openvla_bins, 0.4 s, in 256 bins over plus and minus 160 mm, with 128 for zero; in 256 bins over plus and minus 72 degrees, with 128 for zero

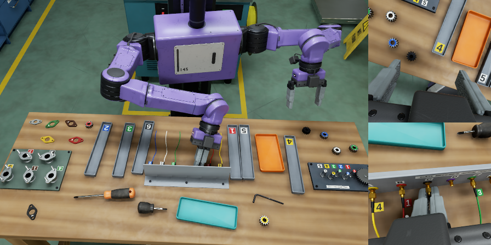R 50 147 1051, -25 95 18, -96 -21 -19, 8. L 422 -69 1076, 5 87 49, -99 10 -7, 94. Base. Camera 950, 0 -63 -78

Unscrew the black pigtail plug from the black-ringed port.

128 128 128 129 108 144 0 128 128 128 128 128 128 255 128 128 128
